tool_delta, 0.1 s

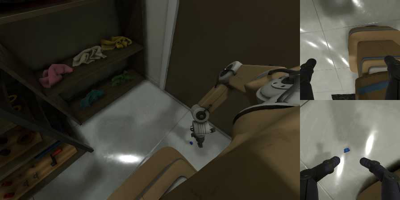R 309 724 194, 28 96 2, 11 -1 -99, 37, tips 0 -27 146, 0 27 146. L -302 205 -69, 12 98 -14, 77 0 64, 126, tips 0 75 146, 0 -74 147. Base. Head -40 55. Camera 883, 0 82 57, 100 0 0

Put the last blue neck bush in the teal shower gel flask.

R497494539506499482501t500499500i500500500 L500500500 B500500500
